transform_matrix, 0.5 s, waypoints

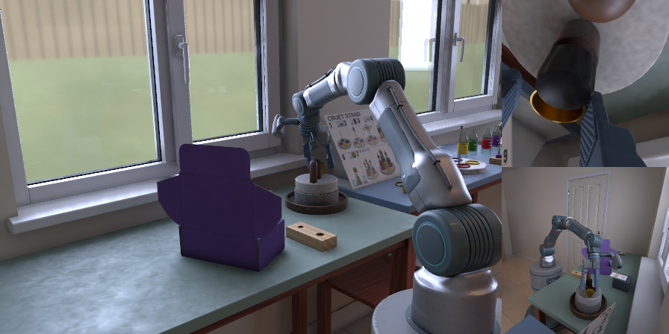R 781 -92 132, 34 -24 -91, 59 81 1, 57. Base. Camera -608 656 516, 91 -34 -24, -36 -93 -3
matrix: -0.735 0.585 0.342 0.781 0.535 0.811 -0.237 -0.092 -0.416 0.009 -0.909 0.132; gripper: 0.057
base: 0.000 0.000 0.000

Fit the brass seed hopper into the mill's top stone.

matrix: -0.757 0.510 0.407 0.730 0.466 0.860 -0.209 -0.080 -0.457 0.031 -0.889 0.203; gripper: 0.066
